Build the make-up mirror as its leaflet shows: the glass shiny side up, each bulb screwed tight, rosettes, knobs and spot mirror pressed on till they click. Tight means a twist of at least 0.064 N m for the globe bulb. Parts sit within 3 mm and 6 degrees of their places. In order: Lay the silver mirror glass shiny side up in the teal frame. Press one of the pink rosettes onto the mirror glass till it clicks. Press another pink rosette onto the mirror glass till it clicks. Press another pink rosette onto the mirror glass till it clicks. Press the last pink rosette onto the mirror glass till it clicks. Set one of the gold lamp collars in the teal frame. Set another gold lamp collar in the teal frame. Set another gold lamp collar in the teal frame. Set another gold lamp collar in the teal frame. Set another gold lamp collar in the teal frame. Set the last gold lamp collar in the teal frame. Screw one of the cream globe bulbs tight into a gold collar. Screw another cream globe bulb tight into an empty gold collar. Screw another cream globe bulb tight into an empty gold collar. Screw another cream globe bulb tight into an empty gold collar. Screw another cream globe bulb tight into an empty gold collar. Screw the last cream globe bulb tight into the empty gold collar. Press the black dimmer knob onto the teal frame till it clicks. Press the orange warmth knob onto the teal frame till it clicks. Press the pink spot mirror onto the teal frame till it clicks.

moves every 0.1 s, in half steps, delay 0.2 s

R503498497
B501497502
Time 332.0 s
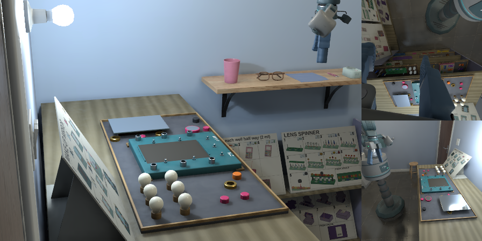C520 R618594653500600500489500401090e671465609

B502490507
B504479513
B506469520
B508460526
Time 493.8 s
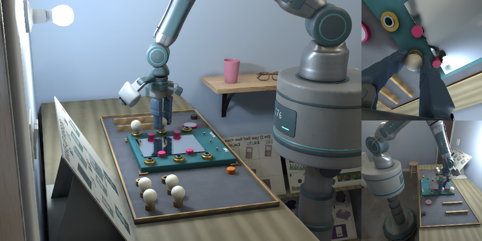C520 R482653649501600499434500425033e531507648

R499502517502616501500
R503502518502616501500
R507502516502614501500
R510502516503614500500
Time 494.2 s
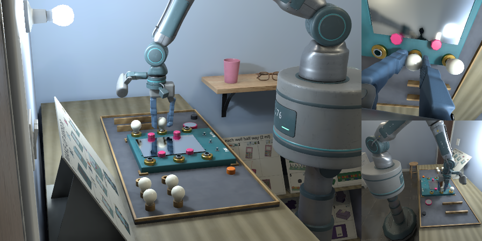C520 R481653653501600499400501501033e531507650

R514502514501614498500
R517502511501610498500
R515502507501596498500
R515502504501574498512
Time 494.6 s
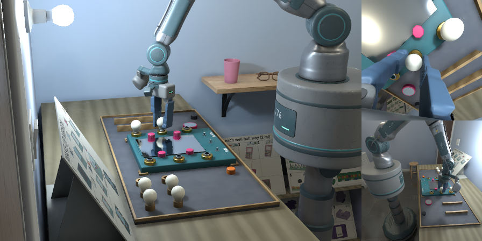C520 R482653656500600499436500576033e532507652

R509502502501540498500
R506502499501514498500
hold
R503496500500498500500
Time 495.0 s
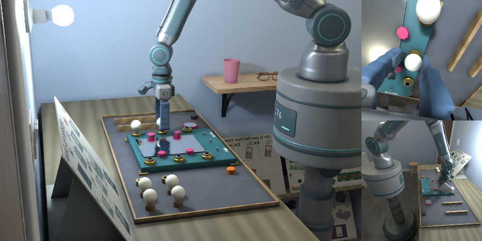C520 R484654657500600500475500597045e532506653

R500496503500488500500
R496496505500474500500
R490498500500442500500
R487498494500410500500
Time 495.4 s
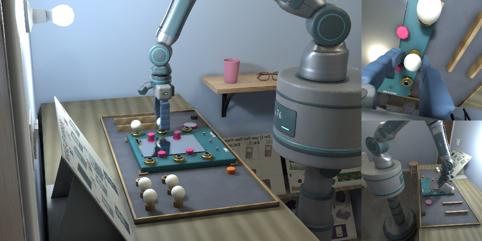C520 R484653657500600500469500595045e532507653

R487498487500396500500
R490496484500396500500
R494498482500396500500
R497498479499396502500
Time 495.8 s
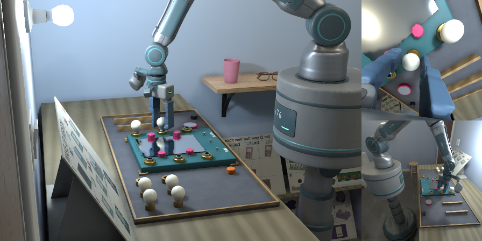C520 R481654656501600500417501556045e531508652

R501496477499396502500
R505496478499396502500
R509498479500396500500
R512498482500396500500
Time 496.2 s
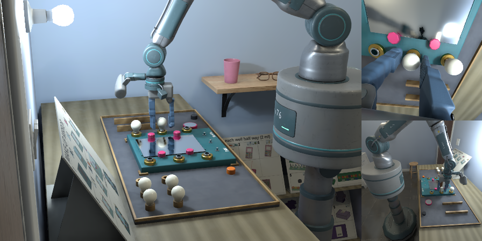C520 R480653652501600500402501480045e530508649

R516496484499396502500
R519496487499396502500
R520498491500396500500
R521498494500396500500
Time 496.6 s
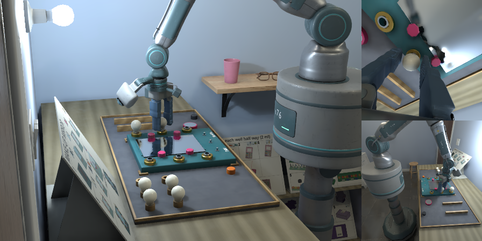C520 R482653648500600500446500416045e531507647

R523496498500396500500
R524496502500396500500
R521498507500396500500
R520498511501396498500
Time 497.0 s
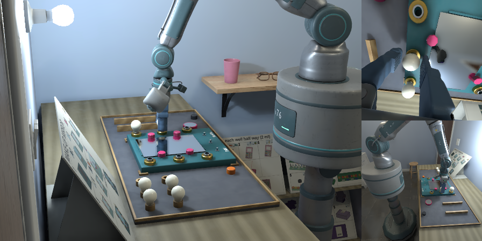C520 R486653647500600500522500402045e532505646

R515498513501404498500
R508498512501418498485
R502498510500452500500
R498498506500484500500
